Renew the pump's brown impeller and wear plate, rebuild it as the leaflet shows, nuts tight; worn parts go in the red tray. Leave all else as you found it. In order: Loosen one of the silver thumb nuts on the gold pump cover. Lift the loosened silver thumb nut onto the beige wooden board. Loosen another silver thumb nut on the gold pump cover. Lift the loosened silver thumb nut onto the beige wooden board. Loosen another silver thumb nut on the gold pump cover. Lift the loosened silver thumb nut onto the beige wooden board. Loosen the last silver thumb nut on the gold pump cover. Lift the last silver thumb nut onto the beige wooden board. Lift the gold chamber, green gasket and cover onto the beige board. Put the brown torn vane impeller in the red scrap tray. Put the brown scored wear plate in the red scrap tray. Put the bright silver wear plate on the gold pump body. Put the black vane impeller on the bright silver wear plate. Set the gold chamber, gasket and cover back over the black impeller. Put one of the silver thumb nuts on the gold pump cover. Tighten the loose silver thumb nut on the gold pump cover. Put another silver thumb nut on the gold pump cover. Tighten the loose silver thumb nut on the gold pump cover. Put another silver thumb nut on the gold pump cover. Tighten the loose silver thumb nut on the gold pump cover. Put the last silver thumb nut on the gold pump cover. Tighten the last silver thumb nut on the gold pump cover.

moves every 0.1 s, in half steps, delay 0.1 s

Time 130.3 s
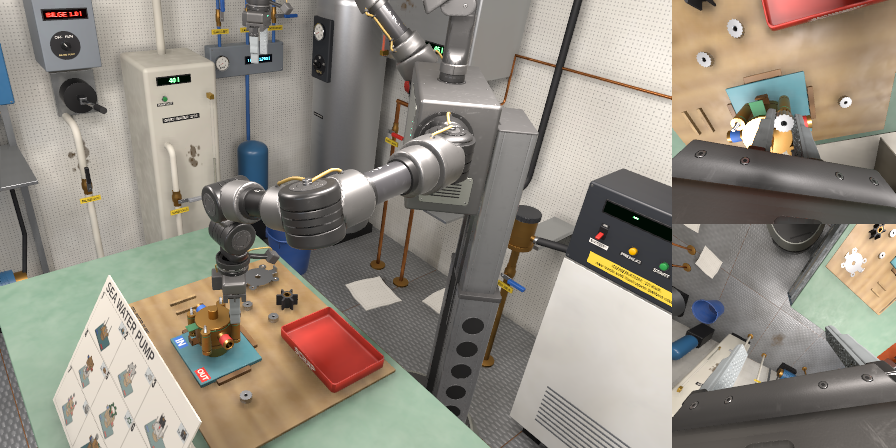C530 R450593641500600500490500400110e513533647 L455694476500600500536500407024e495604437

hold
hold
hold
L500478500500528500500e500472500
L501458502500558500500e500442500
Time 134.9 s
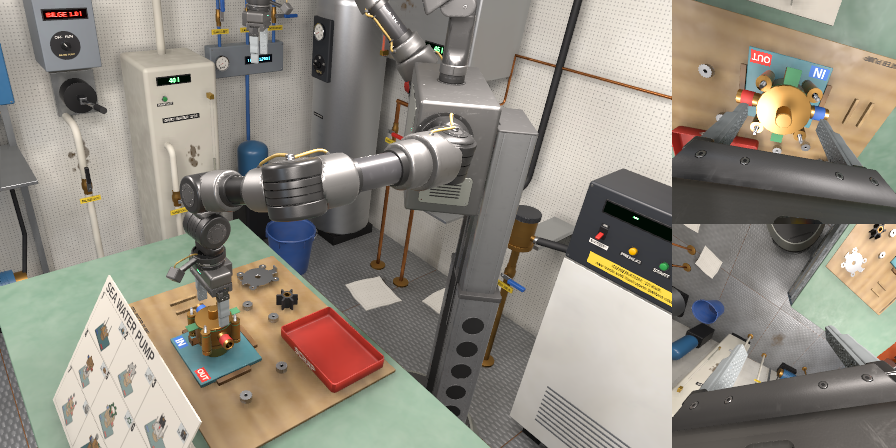C530 R450593641500600500490500400110e513533647 L443696478500600500440500580096e487600446

L500524500
hold
L501500502
hold
hold
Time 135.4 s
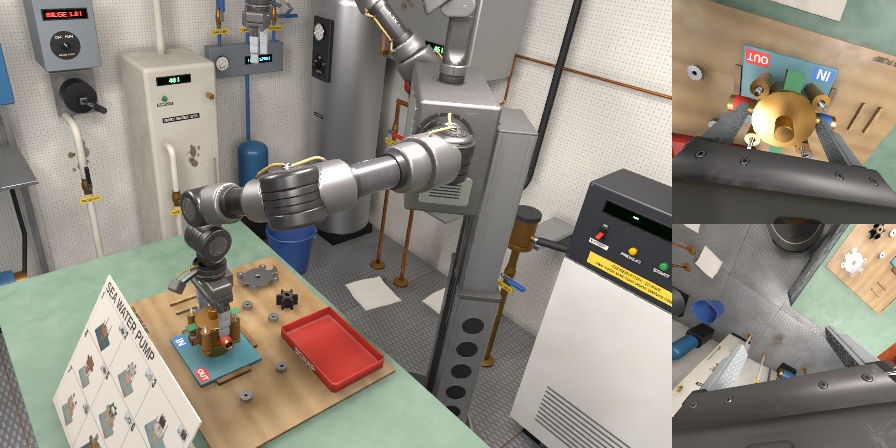C530 R450593641500600500490500400110e513533647 L443700478500600500440500580096e487602447

hold
L500498500500502500474
hold
hold
hold
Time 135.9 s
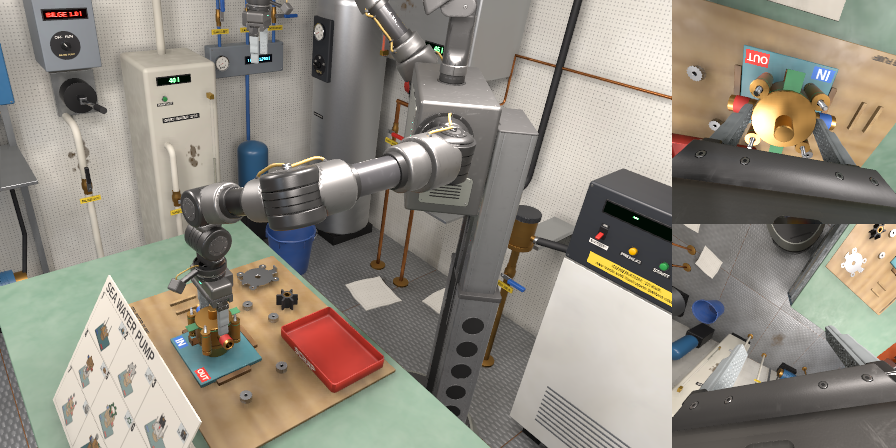C530 R450593641500600500490500400110e513533647 L443700478500600500441500581082e487602447

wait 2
L500498500
L500486500
L500472500
L500450500
L501432502
L501422502
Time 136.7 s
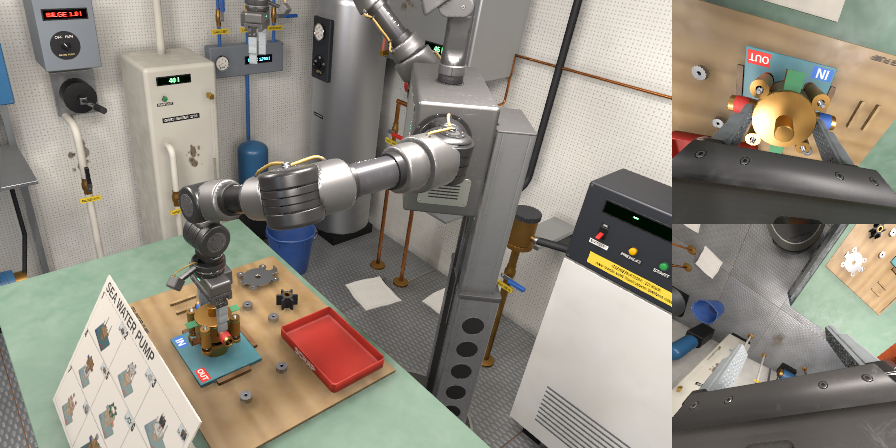C530 R449593640500600500490500400110e513533647 L443695478501600501441500581082e488599446

L501408502
L501412502
L499424503e506452501
L496440509e499454510
L490448518e493458519
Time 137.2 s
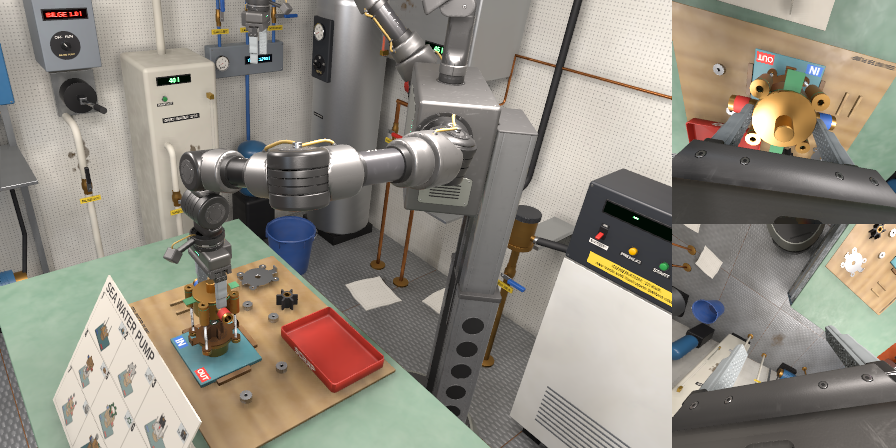C530 R449593640500600500490500400110e513533647 L442679478501600500441500581082e489589445

L484458534e483472530
L475468546e473486540
L465478560e465494553
L460490565e459496566
L458500569e459500570
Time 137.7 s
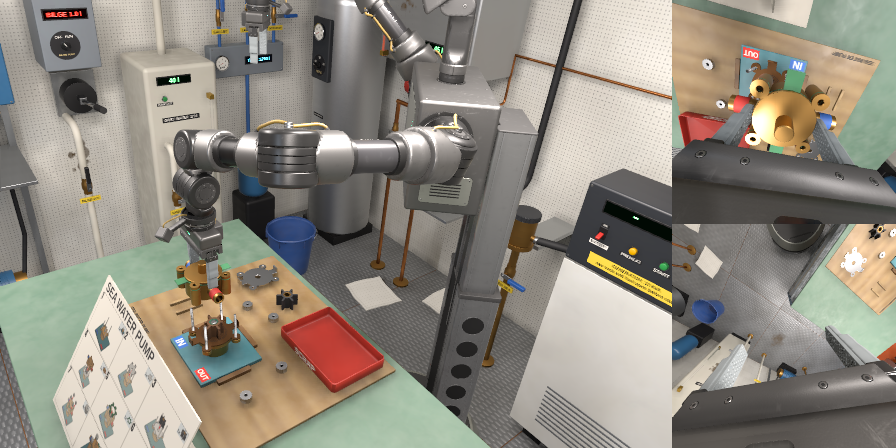C530 R449593640500600500490500400110e513533647 L435675489501600500441500581082e482587456

L460508568e460510572
L462518567e463516573
L462526567e463526580
L460536565e467532582
L460544565e470536585
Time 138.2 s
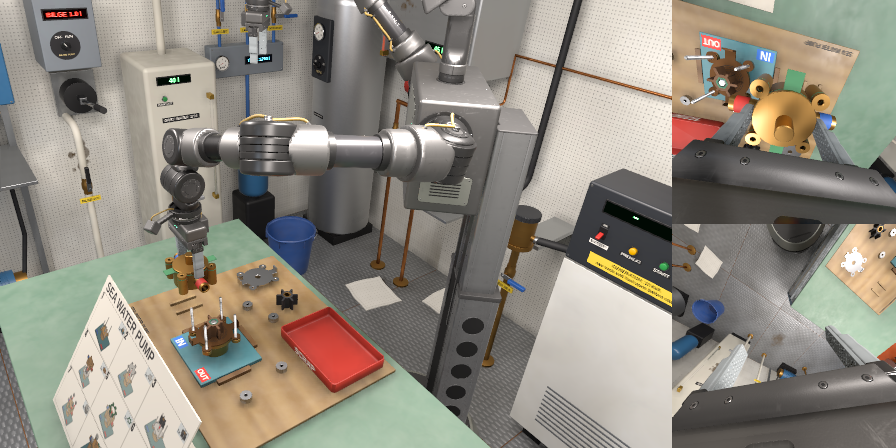C530 R449593640500600500490500400110e513533647 L423684506501600501441500581082e472593475

L465552560e476546581
L469554552
L480556536
L488554522
L498550508
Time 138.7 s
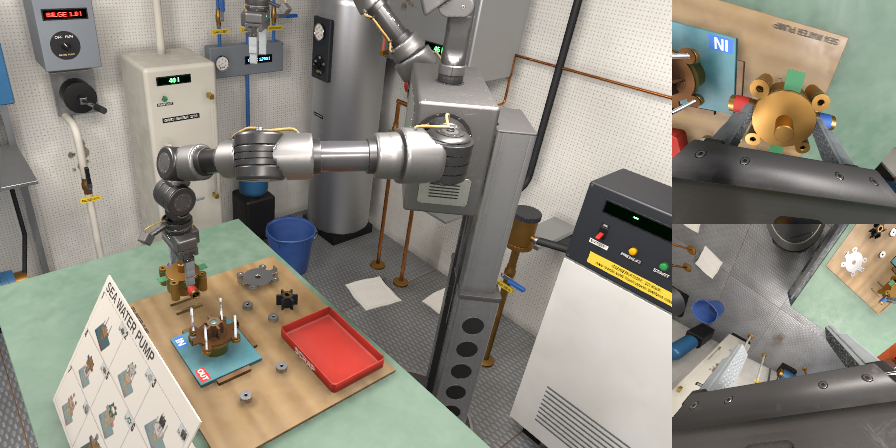C530 R449593641500600500490500400110e513533647 L416701517500600501441500581082e468607494

L501542502
L502532496
L504522500
L504510500
L503500501
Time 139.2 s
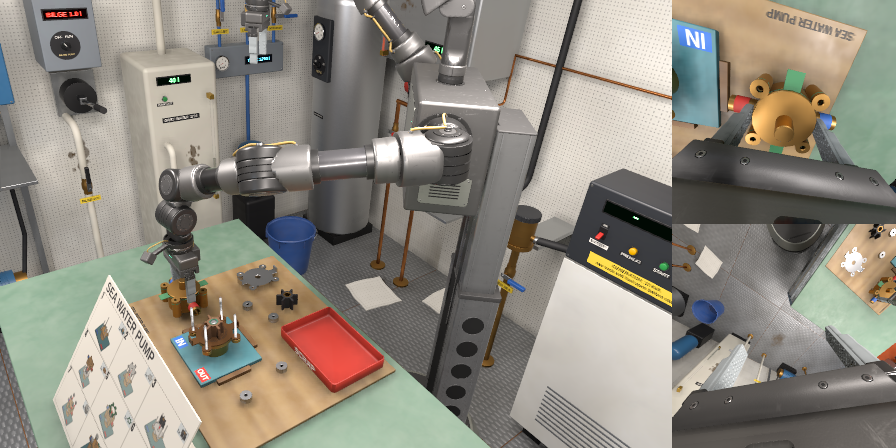C530 R449593640500600500490500400110e513533647 L416712517500600500441500581082e469615498

hold
hold
L503496501
hold
hold
L503486501
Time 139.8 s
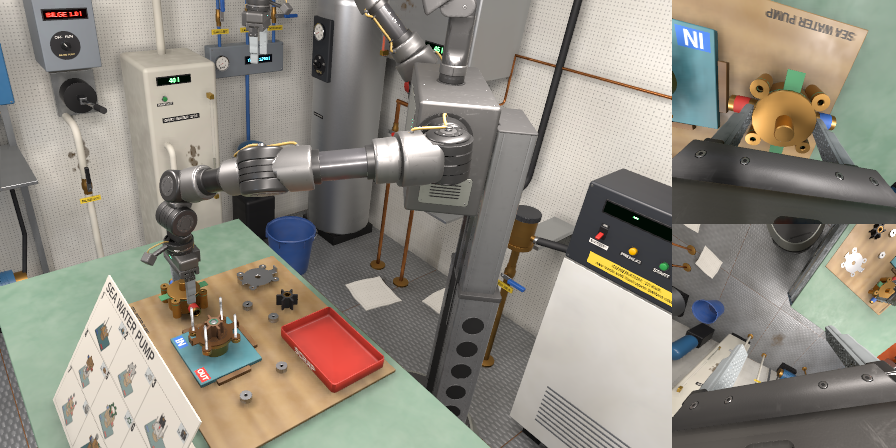C530 R450593641500600500490500400110e513533647 L416712517500600500441500581082e469615498

hold
hold
hold
L504486502
hold
hold
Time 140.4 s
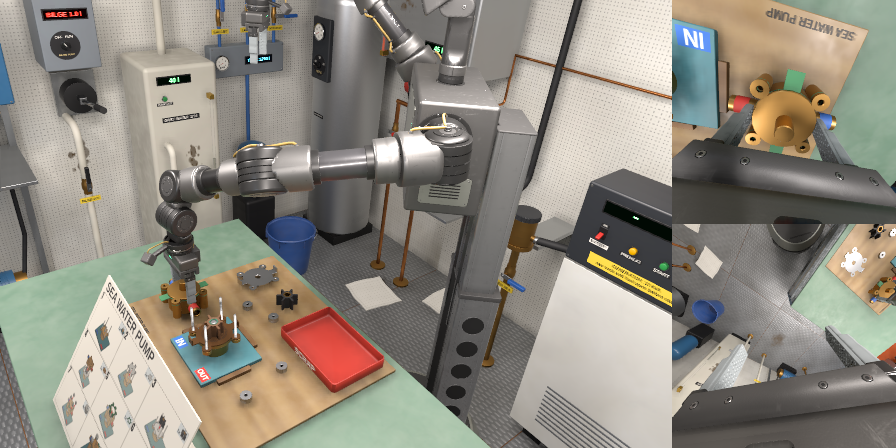C530 R449593641500600500490500400110e513533647 L416712517500600500441500581082e469615497

L503486501
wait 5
L504496502500500500514
hold
hold
hold
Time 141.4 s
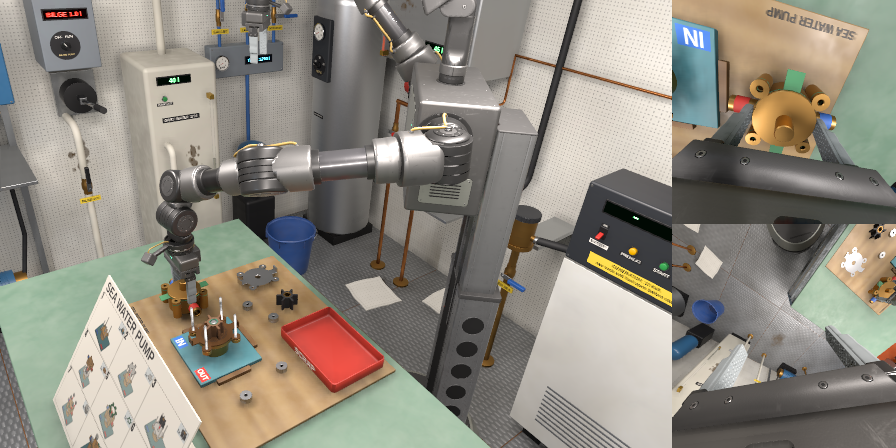C530 R450593641500600500490500400110e513533647 L416711518500600500441500581095e469615498

L502500499
L498490497
L498474497
L499456498
L502442496498500501474
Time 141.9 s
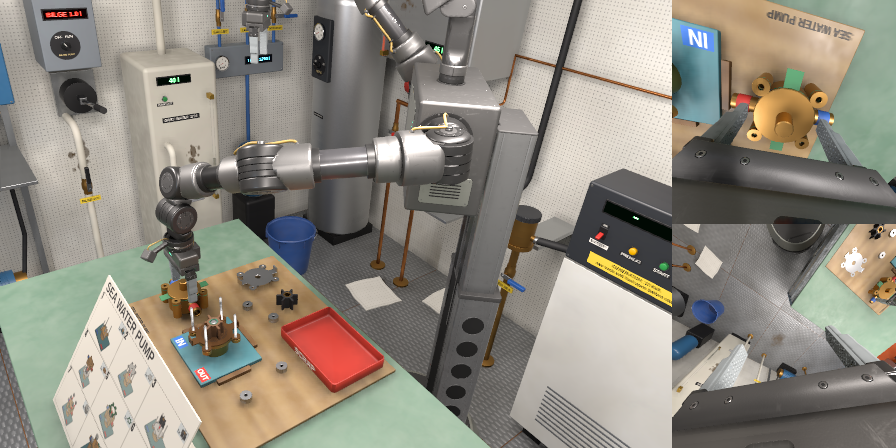C530 R450593641500600500490500400110e513533647 L416708517500600500441500581096e468612496

L511434488
L521434473500500500500
L534438448
L547448428
L559460413
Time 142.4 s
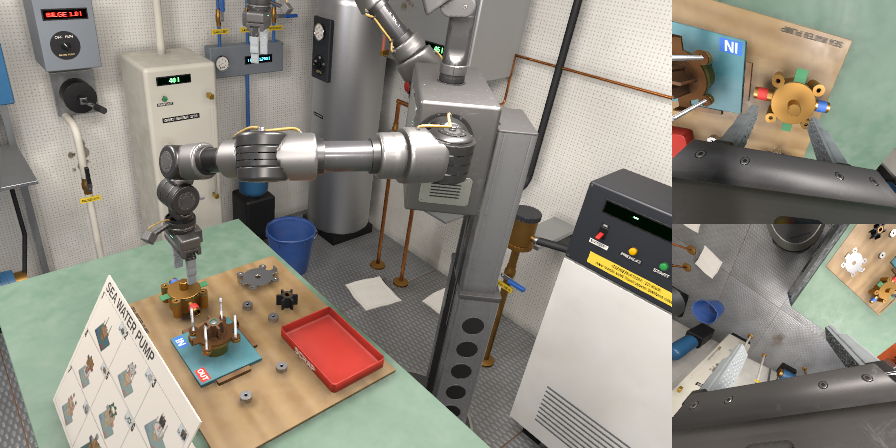C530 R450593641500600500490500400110e513533647 L421693510499600500441500581070e471599479

L565474405
L566484402
L564492406e553482400
L558498416e551488416
L549504431
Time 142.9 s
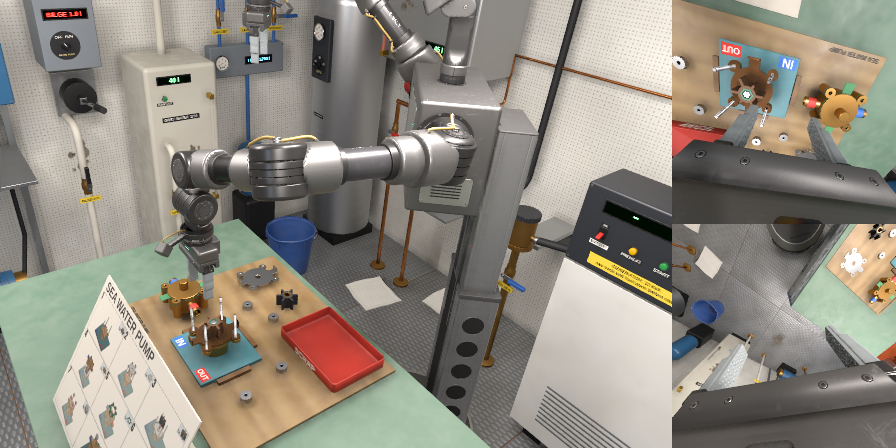C530 R450593641500600500490500400110e513533646 L436688487499600500441500581070e483595452

L534506453
L520508471
L507510489
L502510499
L500506500
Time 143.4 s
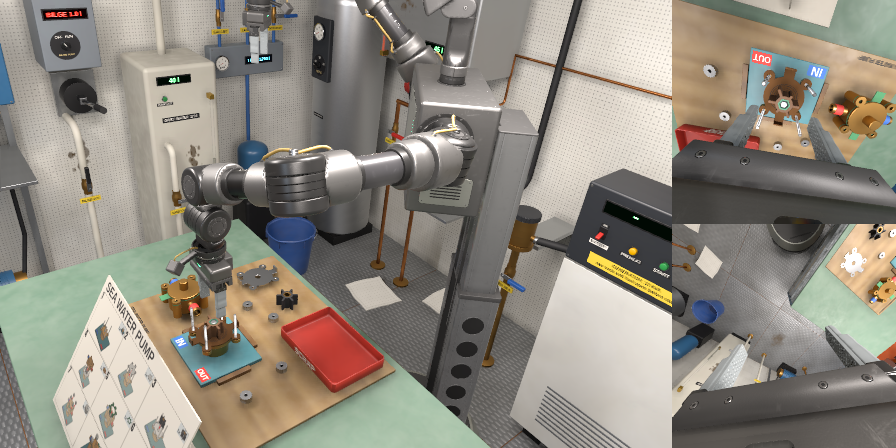C530 R450593641500600500490500400110e513533646 L443689478500600500441500581070e488596446

L500504500
hold
hold
hold
hold
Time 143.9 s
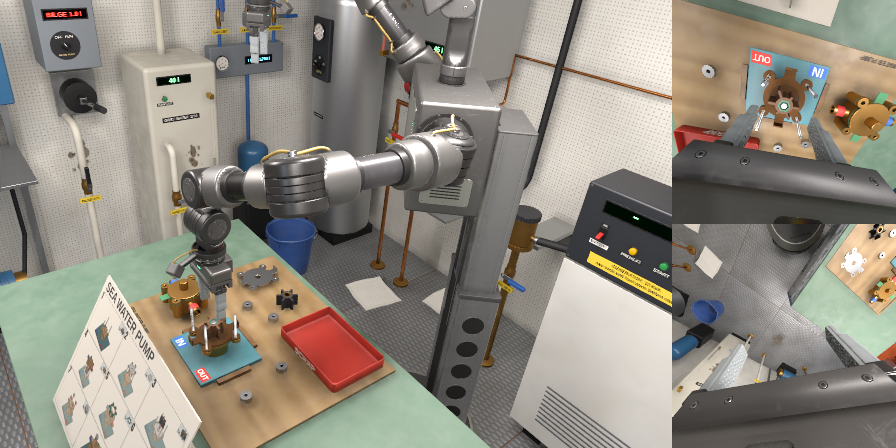C530 R450593641500600500490500400110e513533646 L443690478500600500441500581070e488596446

L500506500
L499516498
L499532498
L500544500
L501550502
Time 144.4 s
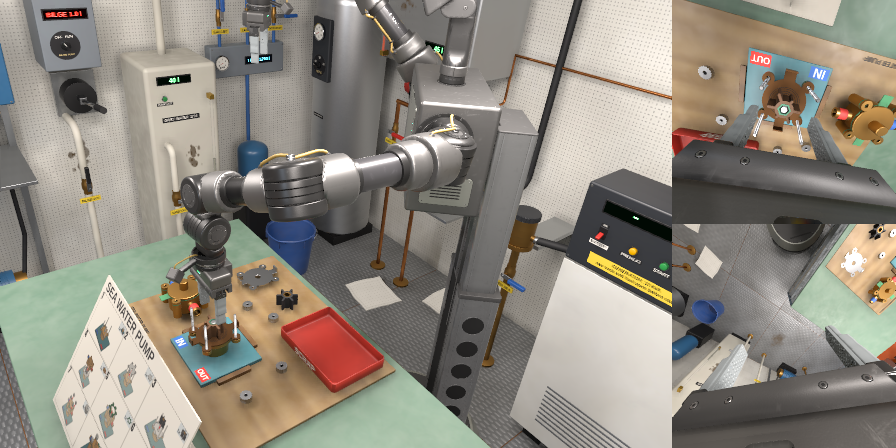C530 R450593641500600500490500400110e513533646 L442696478500600500441500581070e487600446

L500548500
L500538500
L502526499500498500497
L500512500
hold
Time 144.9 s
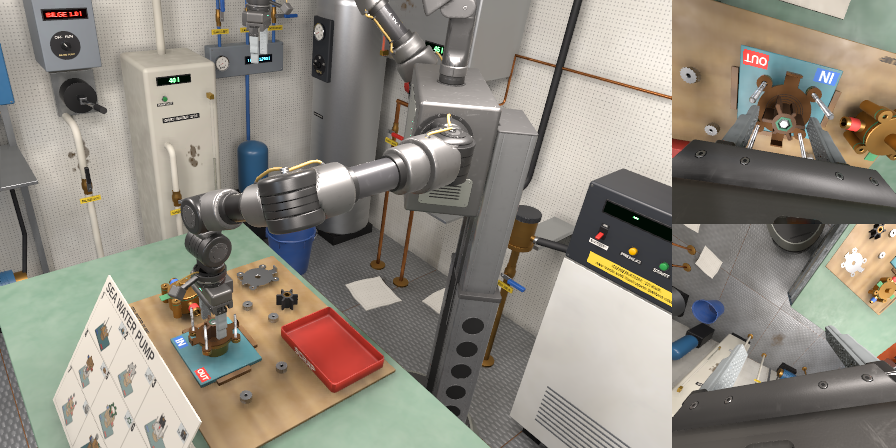C530 R450593641500600500490500400110e513533646 L442705478500600500440500580067e486605448

L501500502500500500497
hold
L500500500500500500497
hold
L500500500500500500497
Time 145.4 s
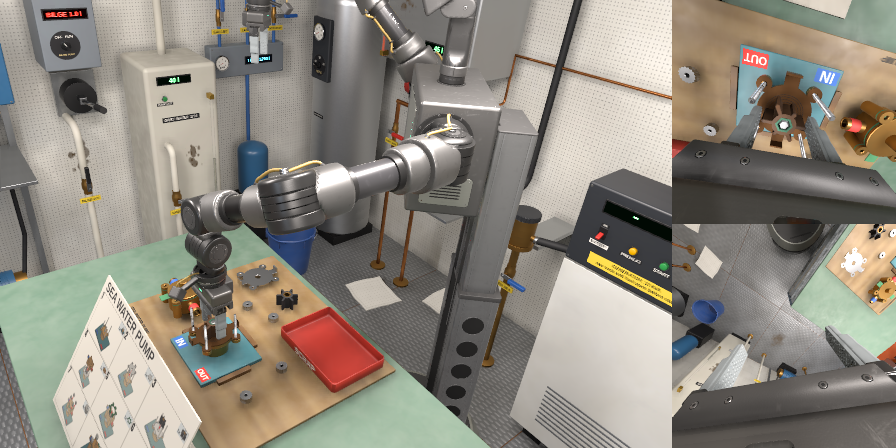C530 R450593641500600500490500400110e513533646 L442705478500600500440500580061e486605448

hold
L500498500500500500497
hold
hold
L501496502
L501480502500500500497
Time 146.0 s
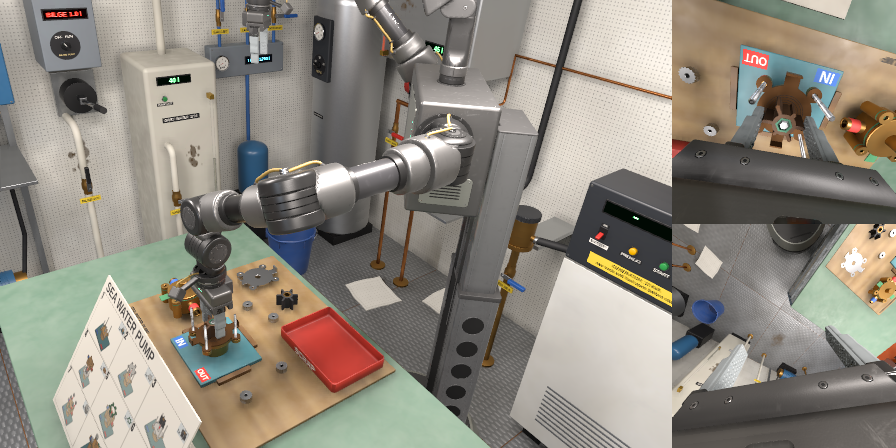C530 R450593641500600500490500400110e513533646 L442705478500600500440500580055e486605448

L500460500500500500496
L500442500
L500434500e508458490
L500428500e509452492
L503428501
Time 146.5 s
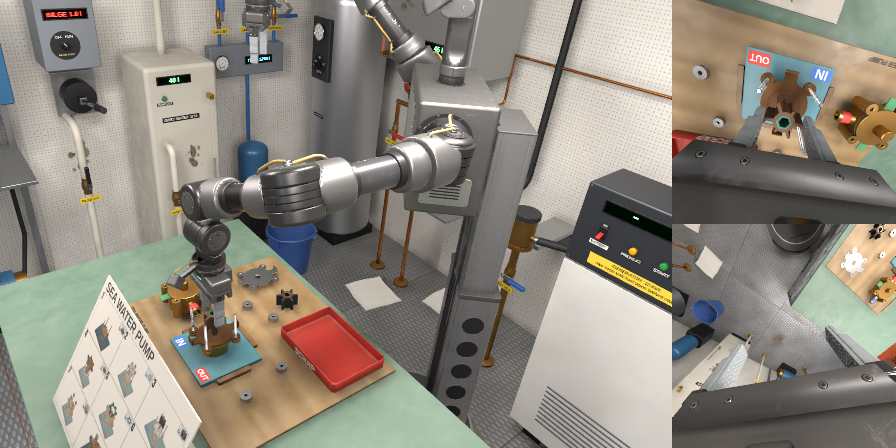C530 R450593641500600500490500400110e513533646 L442693477500600500440500580052e488596446

L516448499
L531464497
L560486491
L585498489
L612512486
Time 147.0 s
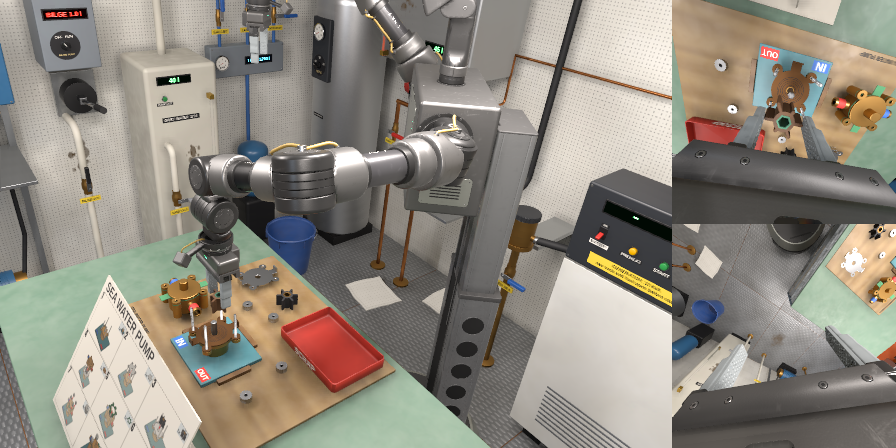C530 R450593641500600500490500400110e513533646 L450683477500600500440500580052e495593438

L630520485
L635530486e567518441
L635540486
L635548486
L634552484
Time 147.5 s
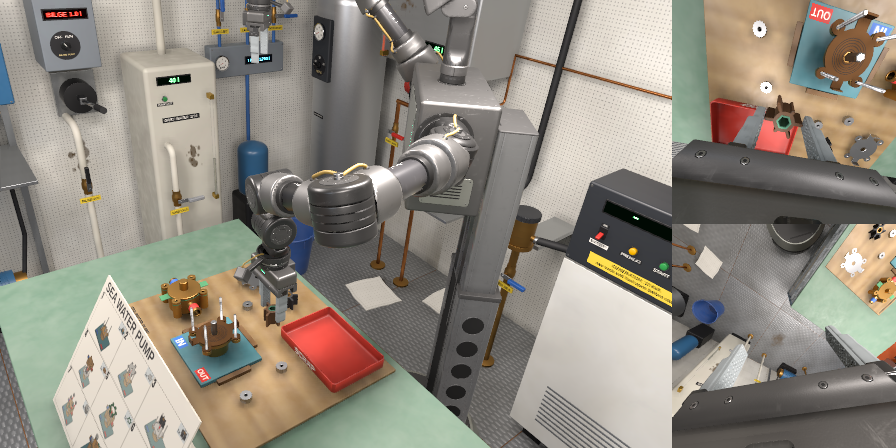C530 R450593641500600500490500400110e513533647 L483690473500600500440500580052e512599424

L621552486
L606552488
L577550492
L549546495
L521536499
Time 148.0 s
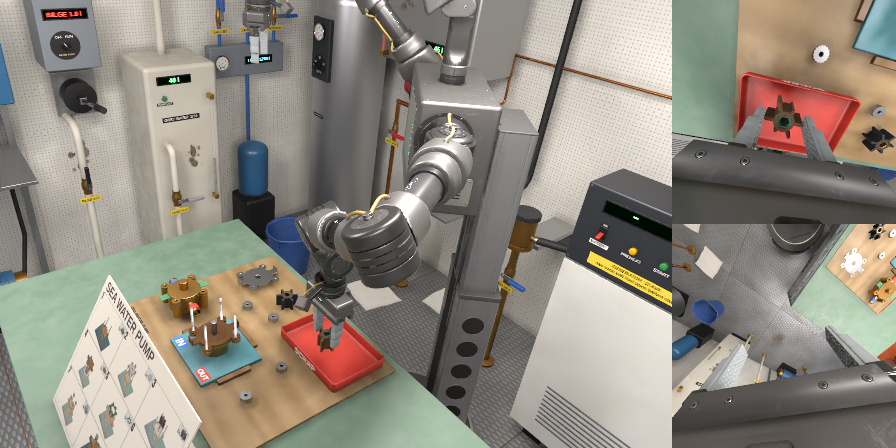C530 R450592641500600500490500400110e513533647 L509704470500600500440500580052e523608418

L506528499
L502516499
L500506500
hold
hold
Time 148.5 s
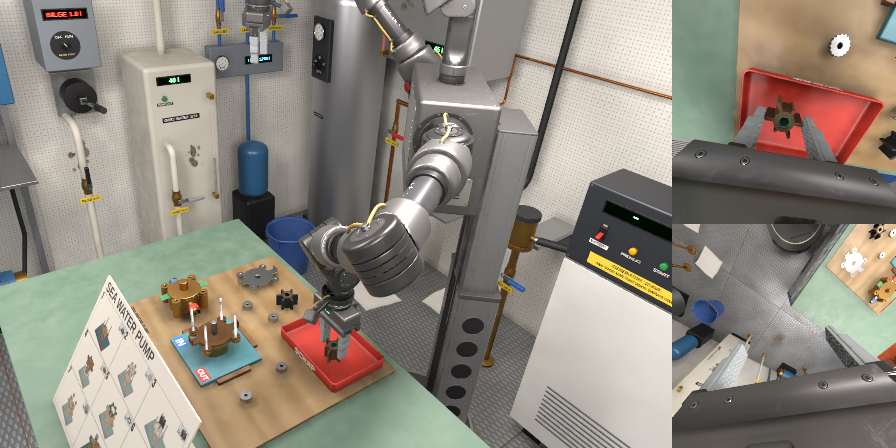C530 R450593641500600500490500400110e513533647 L510709470500600500440500580052e523610418

hold
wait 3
L501498502
hold
hold
hold
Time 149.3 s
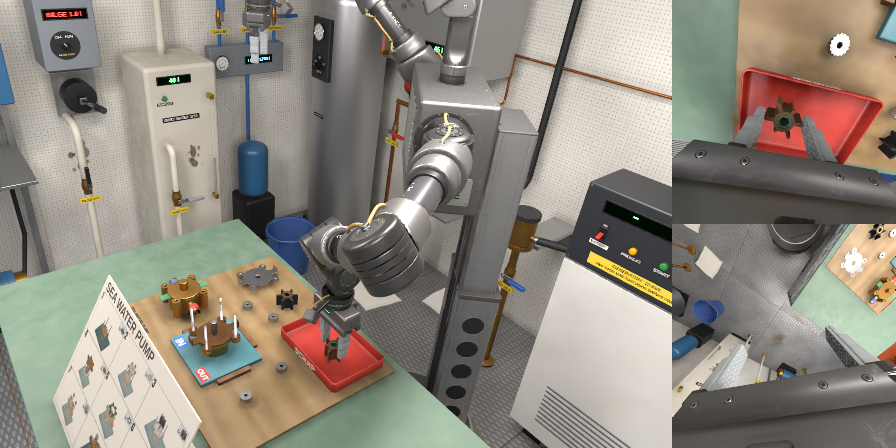C530 R450593641500600500490500400110e513533647 L510709470500600500440500580052e523610418

L503506501
L506516501
L506526501
L503532501
L501528502
L500522500
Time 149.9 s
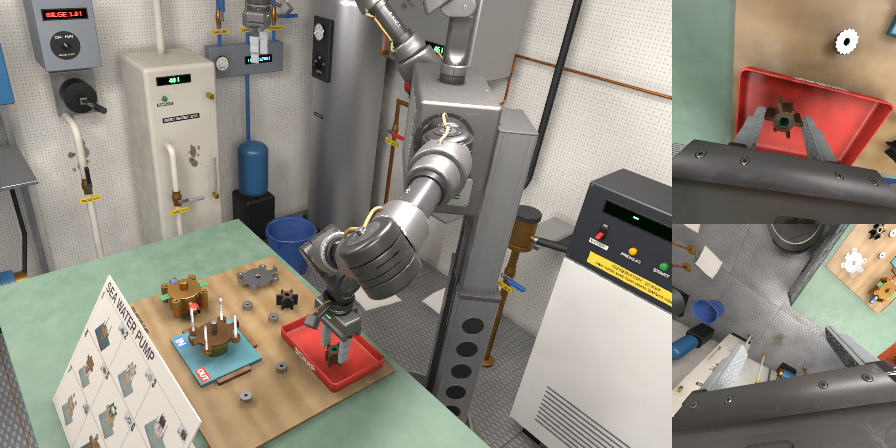C530 R450593641500600500490500400110e513533647 L511714470500600500440500580052e521613419

L500514500
L500508500e507510496
hold
hold
hold
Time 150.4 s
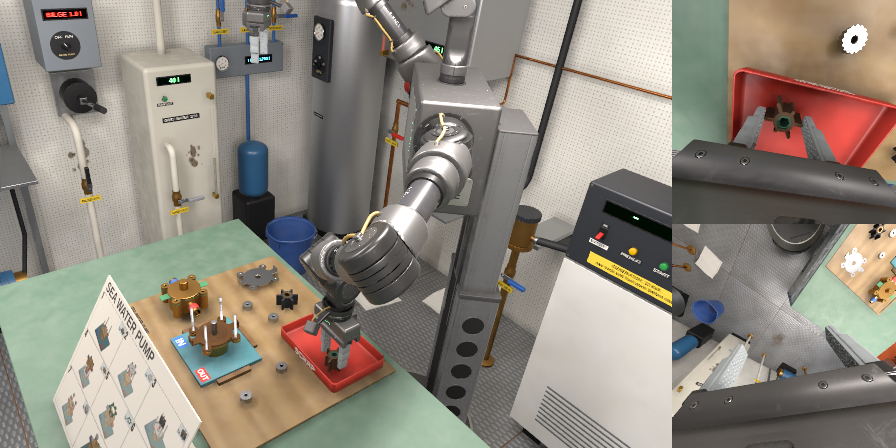C530 R450593641500600500490500400110e513533647 L511717470500600500440500580052e522614419

hold
L500500500
hold
hold
hold
L500500500500500500518
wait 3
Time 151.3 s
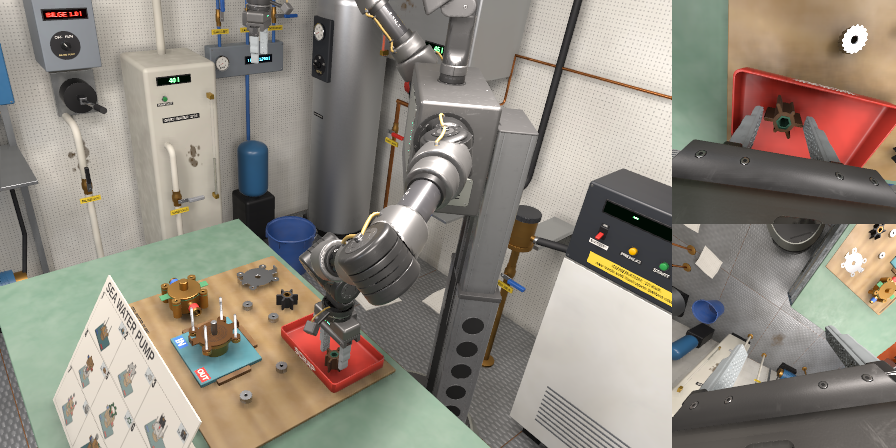C530 R450593641500600500490500400110e513533647 L511717470500600500440500580070e522614419

hold
hold
L500492500
L500474500
L496456500500500500461
L484444501
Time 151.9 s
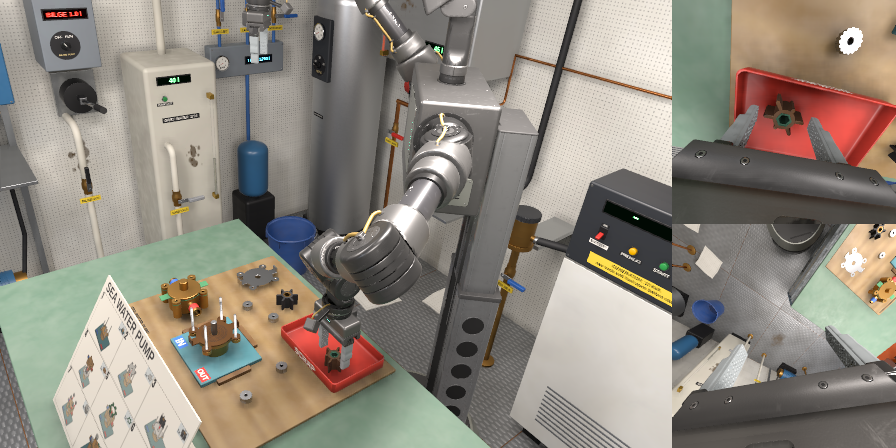C530 R450593641500600500490500400110e513533647 L511712470500600500440500580070e523612418

L463442502
L434442501
L407442502
L384444500
L372450500e444466531
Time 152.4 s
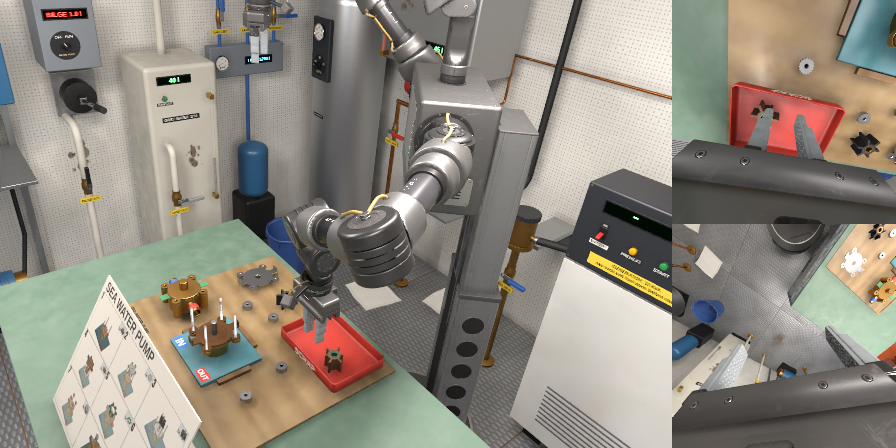C530 R450593641500600500490500400110e513533647 L493697470500600500440500580031e517605420

L371456501e439466534
L369462502e434464541
L369470502e430462551
L368478500e428470559
L368488500e429486564
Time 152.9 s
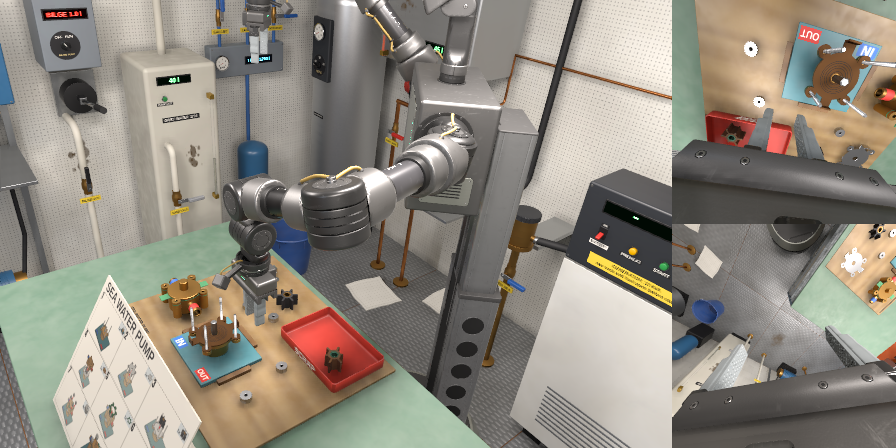C530 R450593641500600500490500400110e513533647 L460689470501600500440500580031e500597432

L374494499e430496570
L386500499e436498571
L406502500
L433504499
L464506499
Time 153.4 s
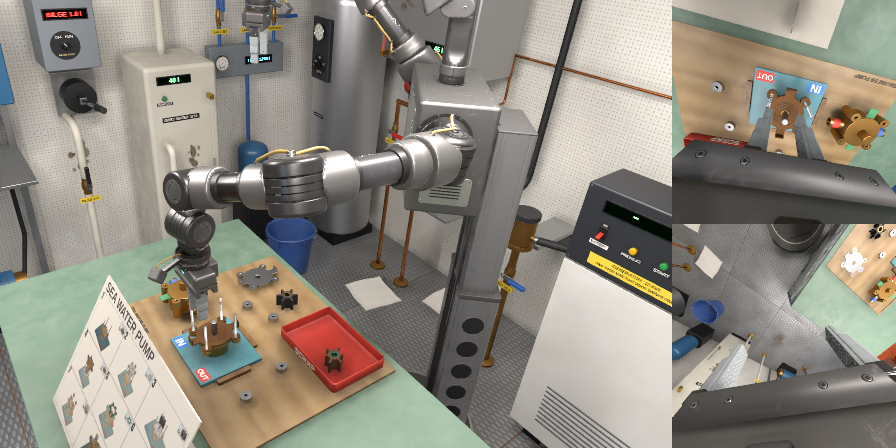C530 R450593641500600500490500400110e513533646 L434688470501600500440500580031e486597448

L485510498
L497510499
L502508499
L502504499
L500502500
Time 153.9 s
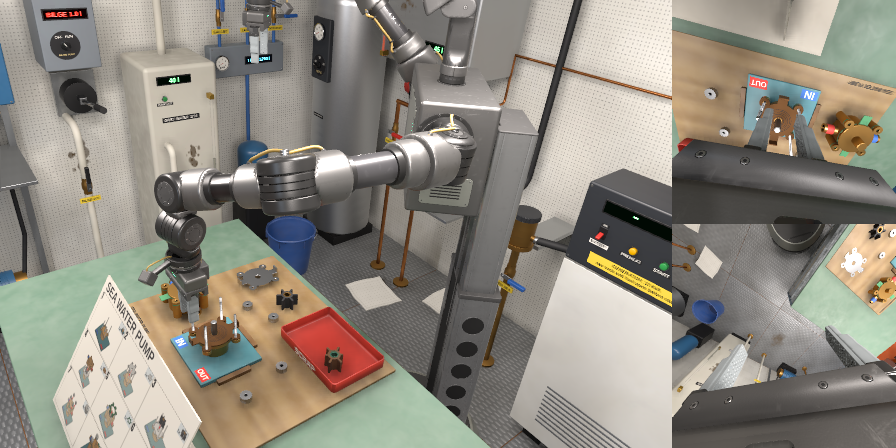C530 R450593641500600500490500400110e513533646 L432690470500600500440500580031e484598450

hold
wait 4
L502500499
hold
L502500499
hold
